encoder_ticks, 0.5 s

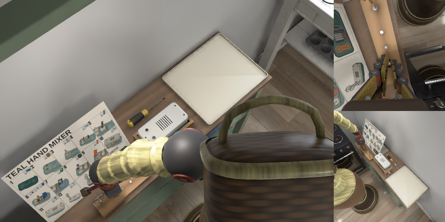R joints -58 13 40 96 0 30 139, 298 435 88, 1 1 -100, -99 -17 -1, 9. Torso joints 312. Base. Camera -38 339 1439, 39 -13 -91, -33 -94 -1
1384,2193,2508,3140,2048,2387,3625,9,312,0,0,2048

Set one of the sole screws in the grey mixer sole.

1452,2087,2454,3190,2049,2498,3611,6,312,0,0,2048
